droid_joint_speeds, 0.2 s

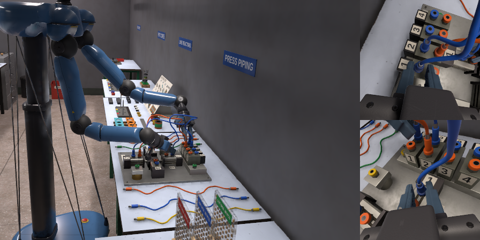R joints 10 5 87 50 -65 -68, 587 -148 894, 56 61 -56, 73 -68 0, 24. L joints -12 40 48 37 -70 -68, 687 -42 927, 19 -62 -76, -95 -30 0, 24. Torso joints 737. Base. Camera 464 -1783 1559, 9 95 -29, 99 -8 7

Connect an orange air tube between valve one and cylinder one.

[0.23, -0.17, 0.42, 0.06, -0.30, 0.01, 0.75, 0.14, -0.26, 0.77, -0.02, -0.45, 0.17, 0.75, 0.000, 0.000, 0.000, 0.00]
